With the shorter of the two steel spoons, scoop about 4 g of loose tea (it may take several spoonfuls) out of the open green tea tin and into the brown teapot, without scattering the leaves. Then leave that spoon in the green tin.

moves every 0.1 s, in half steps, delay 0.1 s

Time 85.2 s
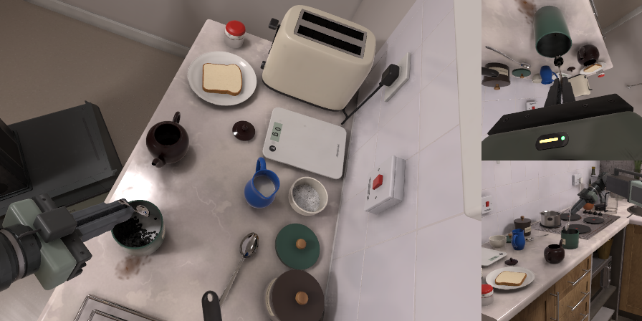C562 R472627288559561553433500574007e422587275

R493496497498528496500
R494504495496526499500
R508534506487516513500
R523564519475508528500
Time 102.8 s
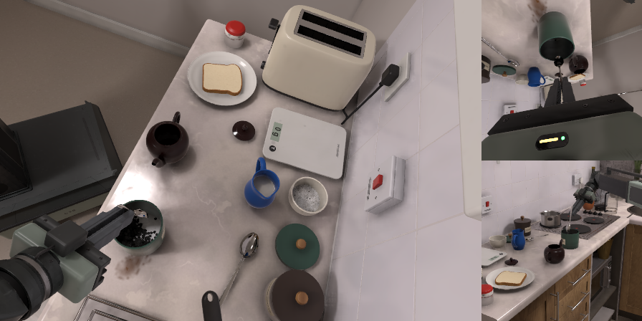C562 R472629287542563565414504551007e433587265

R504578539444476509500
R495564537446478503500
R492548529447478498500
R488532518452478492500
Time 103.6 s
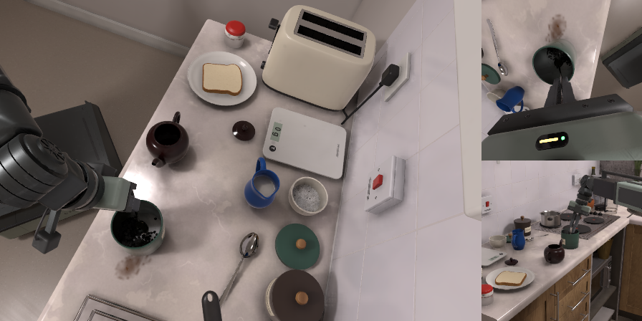C562 R470650297528595514404527512007e436587306

R512508489472508509500
R513508490476506514500
R509508495478506518500
R510506500481506523500
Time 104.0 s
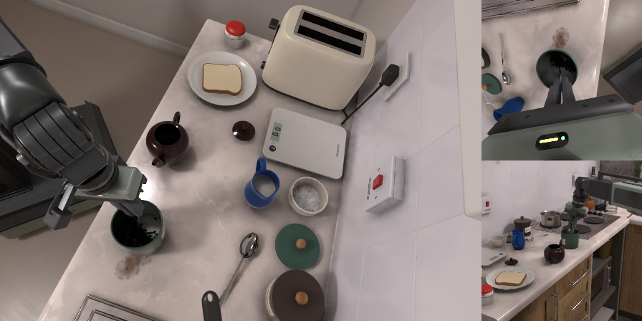C562 R472652295521598495403522512007e440587316

R509502502483504525500
R507498503481502521500
R505492507477504515500
R507486513471508510500
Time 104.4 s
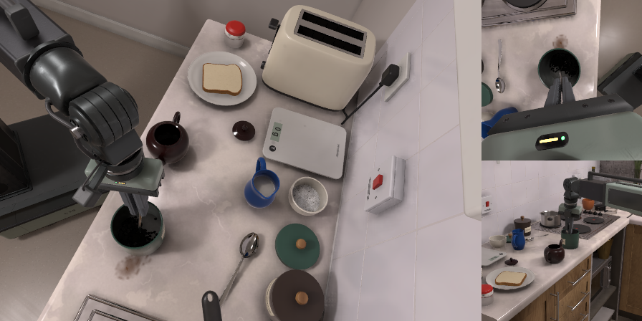C562 R474652296506598481401508513007e451586324

R509480518468514508500
R511470522464518509500
R513460526462518513500
R517448529456518516500
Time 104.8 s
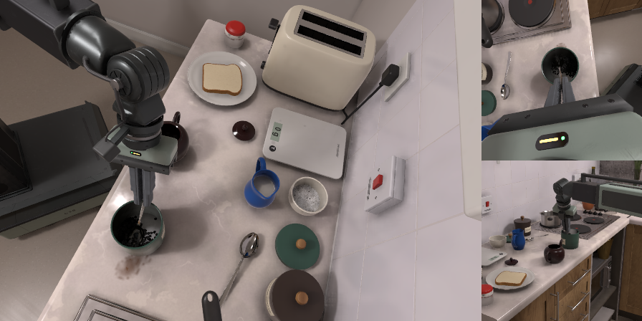C562 R476647300496590457403506522007e457587340

R518442532456518516500
R518458538472514513500
R518480545488512506500
R521494560496512502500
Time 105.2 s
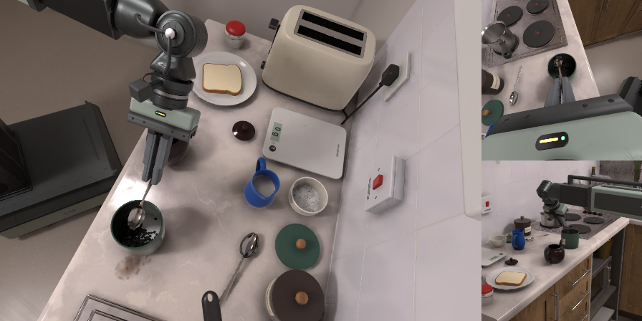C562 R480638307482576438405503531007e468587358

R524496576499514502500
R527496584499514504500
R527498584500516503500
R529500585502516501500
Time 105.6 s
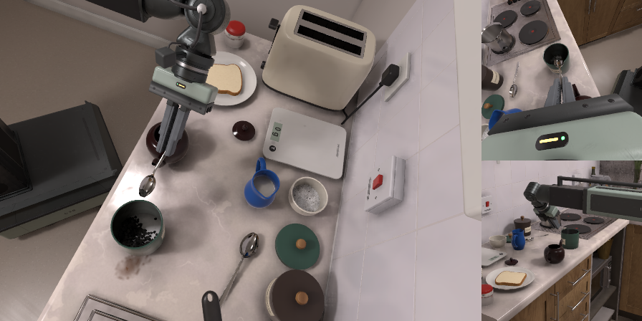C562 R484637321476575438408503539007e476587371

R529502585502516501500
R529502585503516503500
R526504585504516501500
R526504585504516501500
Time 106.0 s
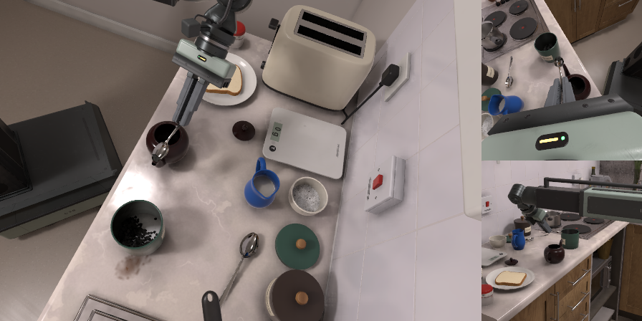C562 R491637341467575442414502551007e487587384

R527506584504516501500
R523506570506514499500
R517506552504510498500
R509502528503506500500
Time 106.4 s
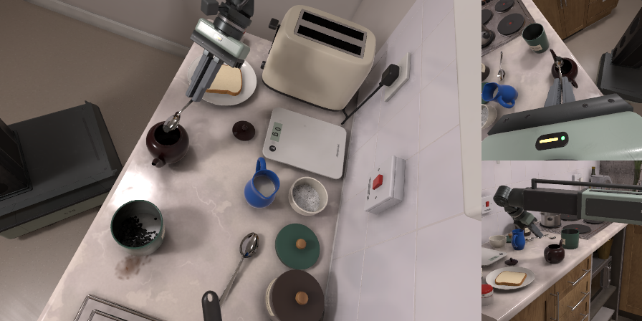C562 R496638357462576448420500560007e496587396

R502500510
hold
hold
hold
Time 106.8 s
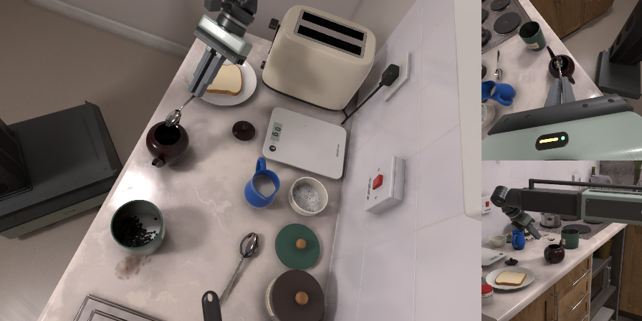C562 R496638360461577449421500561007e498587398

hold
R493526484521500496500
R484550469545502492500
R480554458555504493500
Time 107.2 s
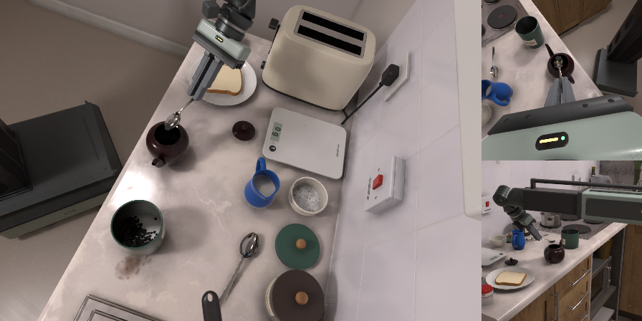C562 R495641358462582457421495561007e497587395

R483540461552506493500
R486526463548506495500
R488516464543508494500
R491510467540510491500
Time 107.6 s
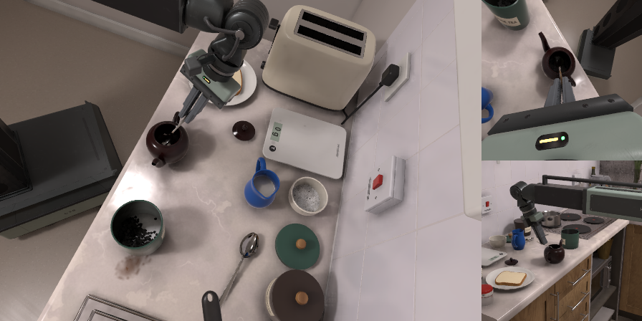C562 R492649350464592487422478559007e493587368

R493504471537512489500
R493500477535512485500
R494498479532512482500
R495496483530512478500
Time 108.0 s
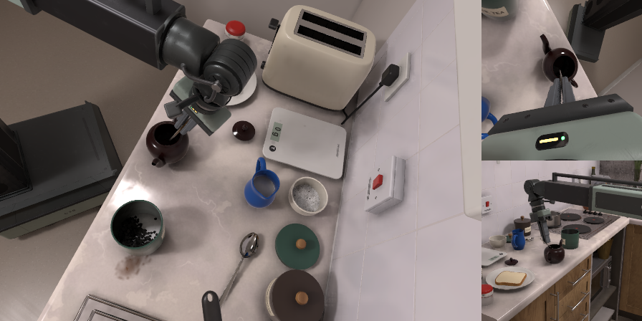C562 R490650344471594516425467557007e487587345

R496492486529514474500
R492488491526514467500
R488482493525514463500
R487476494523512462500
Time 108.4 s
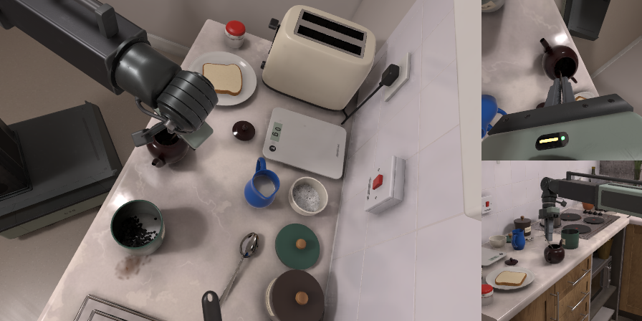C562 R489648341492592538424469557007e474587330

R485472493520510462500
R484468495516508464500
R484466495514506467500
R485468496511504470500
